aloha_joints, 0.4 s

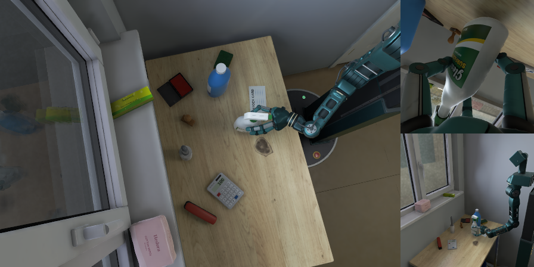R joints -44 -15 88 -78 -82 3, 435 60 108, 95 0 -31, 0 100 0, 79, tips 0 -40 152, 48 28 157, -42 24 157. Torso joints 813. Camera 698 298 1392, -3 -18 -98, -99 15 1
[-0.767, -0.259, 1.541, -1.360, -1.425, 0.058, 0.54, 0.000, -0.040, 0.152, 0.048, 0.028, 0.157, -0.042, 0.024, 0.157, 0.813]

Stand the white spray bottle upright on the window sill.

[-0.666, -0.181, 1.809, -1.324, -1.432, -0.296, 0.44, 0.000, -0.018, 0.145, 0.036, 0.021, 0.156, -0.031, 0.018, 0.156, 0.814]
